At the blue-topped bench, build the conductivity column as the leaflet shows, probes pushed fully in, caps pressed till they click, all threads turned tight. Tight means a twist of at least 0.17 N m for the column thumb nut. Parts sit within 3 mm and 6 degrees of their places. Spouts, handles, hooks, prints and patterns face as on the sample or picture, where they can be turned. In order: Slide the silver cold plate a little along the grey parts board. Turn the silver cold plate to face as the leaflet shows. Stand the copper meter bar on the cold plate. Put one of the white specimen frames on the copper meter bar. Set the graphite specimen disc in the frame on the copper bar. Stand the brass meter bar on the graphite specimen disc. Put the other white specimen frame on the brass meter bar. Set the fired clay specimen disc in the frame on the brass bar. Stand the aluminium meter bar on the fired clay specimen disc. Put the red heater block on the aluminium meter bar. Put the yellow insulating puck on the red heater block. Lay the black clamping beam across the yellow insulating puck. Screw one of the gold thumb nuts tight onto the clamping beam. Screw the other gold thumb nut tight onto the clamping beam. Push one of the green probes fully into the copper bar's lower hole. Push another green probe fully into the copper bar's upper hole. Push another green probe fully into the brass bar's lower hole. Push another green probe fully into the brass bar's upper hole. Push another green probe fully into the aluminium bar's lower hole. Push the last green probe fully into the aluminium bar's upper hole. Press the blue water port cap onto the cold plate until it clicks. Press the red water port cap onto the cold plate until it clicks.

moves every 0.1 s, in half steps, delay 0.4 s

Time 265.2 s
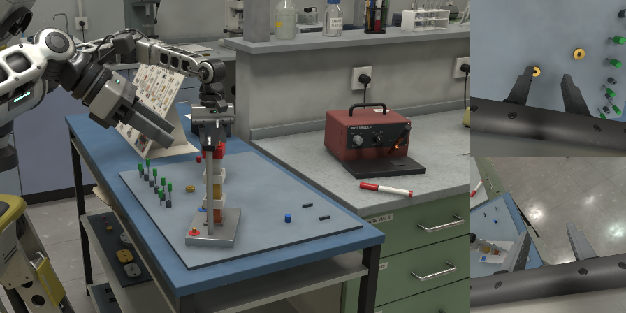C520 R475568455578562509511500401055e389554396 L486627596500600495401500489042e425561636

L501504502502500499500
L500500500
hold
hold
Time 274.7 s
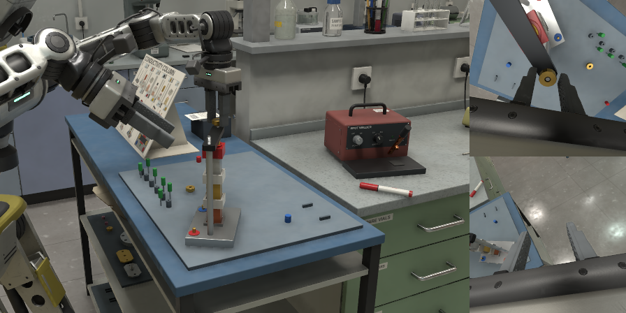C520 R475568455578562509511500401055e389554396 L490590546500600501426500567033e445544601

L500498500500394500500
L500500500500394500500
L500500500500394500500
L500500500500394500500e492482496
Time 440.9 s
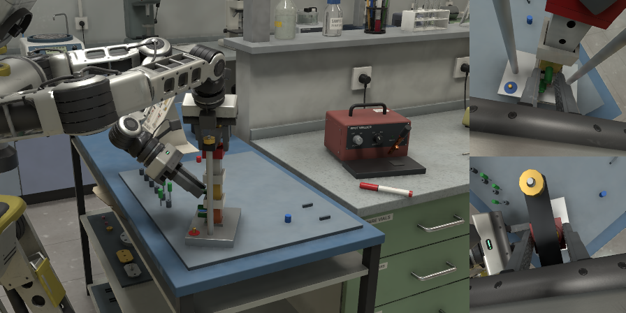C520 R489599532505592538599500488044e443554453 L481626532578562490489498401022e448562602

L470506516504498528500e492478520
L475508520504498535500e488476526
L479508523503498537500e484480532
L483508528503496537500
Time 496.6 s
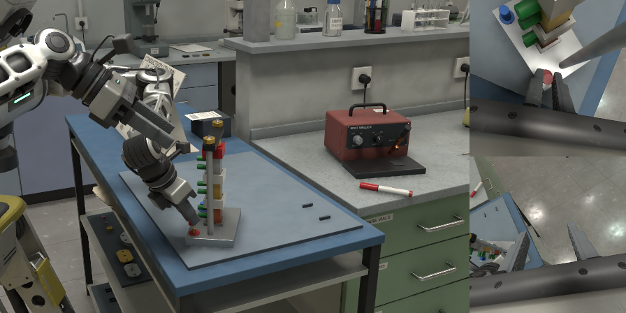C520 R475568456578562508511500401058e390554396 L478637518541585533563499423014e452574570

L500518500
L500516500
L500522500501500502500
L500524500
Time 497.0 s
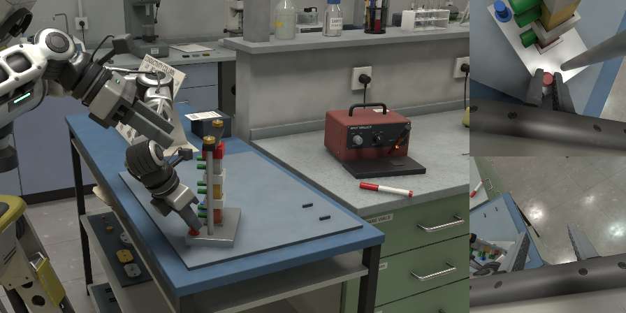C520 R475568456578562508511500401058e390554396 L479641518541585533563499423014e452576570

L500524500
hold
hold
hold
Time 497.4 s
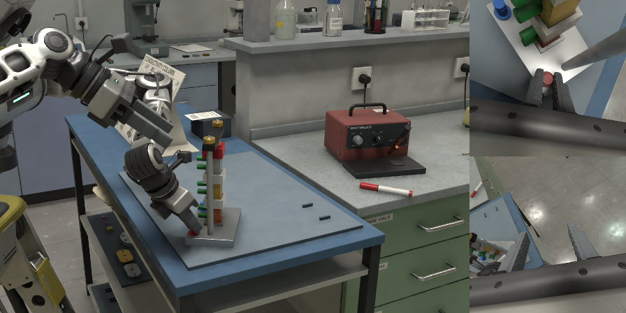C520 R474568456578561508511500401058e390554396 L479642518542584534564499423014e452577569

L500516500
L500510500
L500502500
L500498500
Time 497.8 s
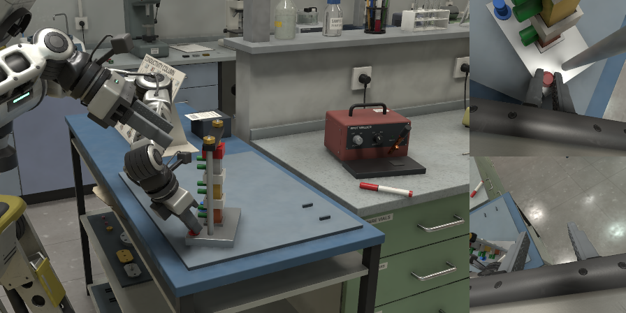C520 R474568456578561508511500401058e390554396 L479642518542584534564499423014e452578569

L500496500
hold
hold
L500500500
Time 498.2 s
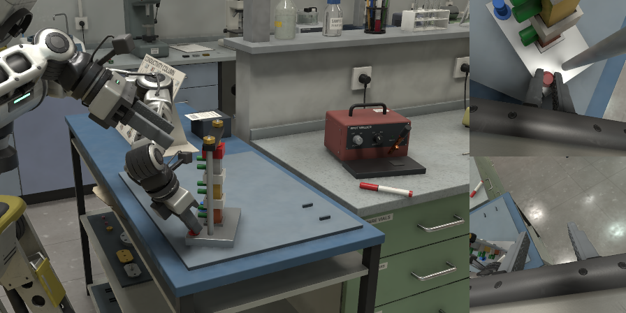C520 R475568455578562508511500401058e390554396 L479642518541585534564499423014e452577569

hold
hold
hold
L500500500500500500511
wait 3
L498498501
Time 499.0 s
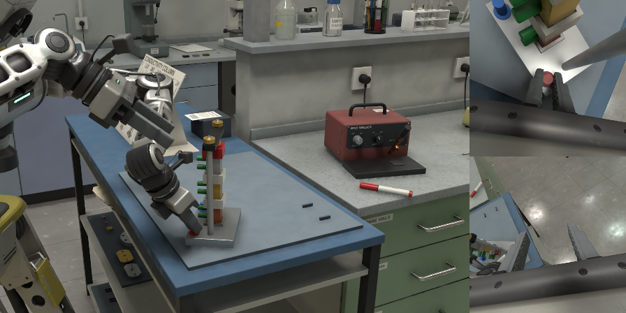C520 R475568456578562508511500401058e390554396 L479642518541585533563499423014e452577569

L497490499
L494482496
L488472490502502499500
L478462487503504497500
L472452487505508492500e500464483
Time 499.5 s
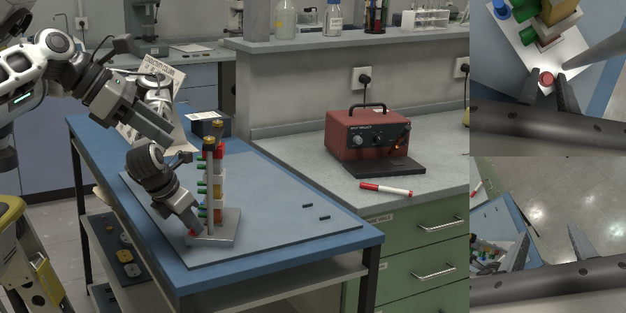C520 R475568456578562508511500401058e390554396 L479642518541585533563499423025e452577569

Re501498502 L467446493510512486500e499436479
L468444501512516481500e494414479
L471442509515518477500e487406477
L471438513516520475500e480406475
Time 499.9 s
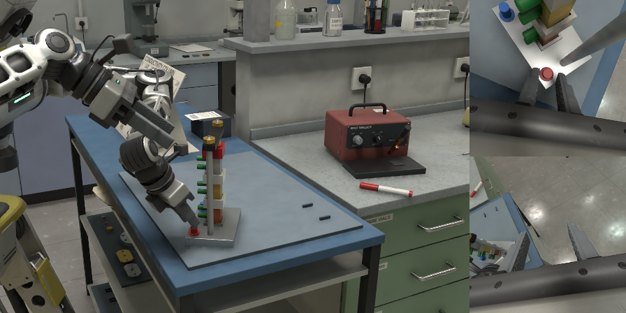C520 R475568456578562508511500401058e390554396 L476636516543584534562500422025e452574568

L471436515516520475515e475412477
L472436517514518474500e474428482
L471438515512518474500e470432481
L473444514511516477500e466436478
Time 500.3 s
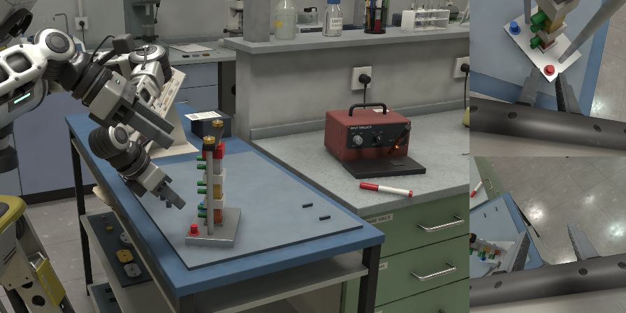C520 R475568456578562508511500401058e389554396 L469624516557574534553498415025e451558564

L477454513509512479500
L485470510505508485500
L493484503504504492500
L498492501
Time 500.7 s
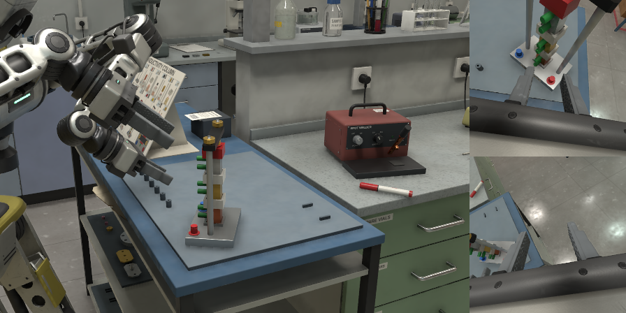C520 R475568456578562508511500401058e389554396 L463610519575558531539498408040e445541559

L500498500500500500500
hold
hold
hold
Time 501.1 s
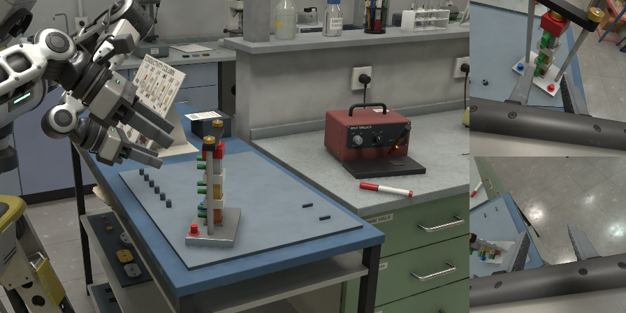C520 R475568456578562508511500401058e389554396 L460603521583547528533499406040e441534557

hold
hold
hold
hold
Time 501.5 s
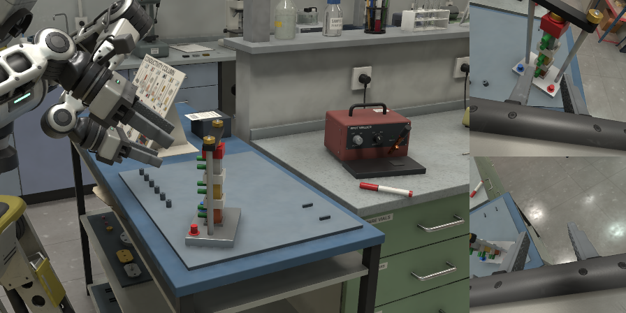C520 R475568456578562508511500401058e389554396 L460602522584547528533499406040e441534557

hold
hold
hold
hold
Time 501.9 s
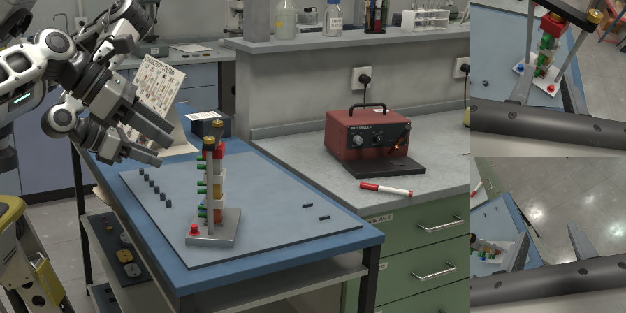C520 R475568456578562508511500401058e389554396 L460602522583547528533499406040e441534557

hold
hold
hold
hold
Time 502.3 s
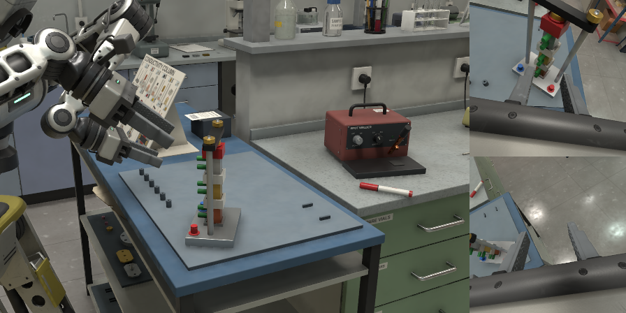C520 R475568456578562508511500401058e389554396 L460602522583547528533499406040e441534557

done
